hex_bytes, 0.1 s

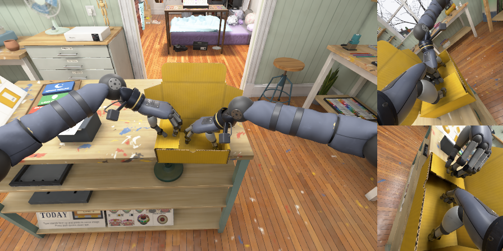R 45 490 444, 0 100 7, -93 -3 37, 96, tips 12 -12 123, 20 100 125, 3 98 124, -13 101 122, -28 100 104. L -68 417 428, 21 98 0, -98 21 -2, 17, tips 17 -35 122, 21 -65 125, 4 -68 125, -12 -68 121, -27 -70 109. Base. Head -1 42. Camera 505, 0 66 75, 100 0 0

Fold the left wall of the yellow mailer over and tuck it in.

80080080080080080026C8008008008008008008008008008008008008008008007F58088057938177FCC527E888E8258007C380D8007E380D8007D48008067CF800800800800800800
